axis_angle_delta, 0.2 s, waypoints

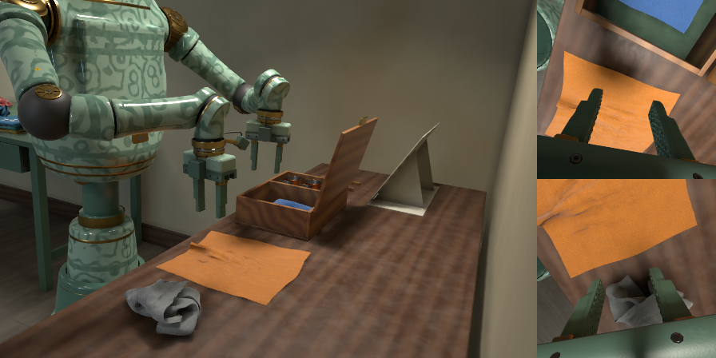R 439 -117 176, 4 4 -100, 98 -19 3, 50. L 421 173 205, -1 -2 -100, 97 23 -1, 52. Base. Camera 946 -898 516, -42 87 -28, 89 45 7

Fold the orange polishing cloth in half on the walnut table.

right position: 1.1 -1.2 1.2; rotation: -0.21 0.16 0.96 7.8
left position: 1.7 -0.8 -0.6; rotation: 0.04 -0.09 -1.00 7.0
base: 0.0 0.0 0.0
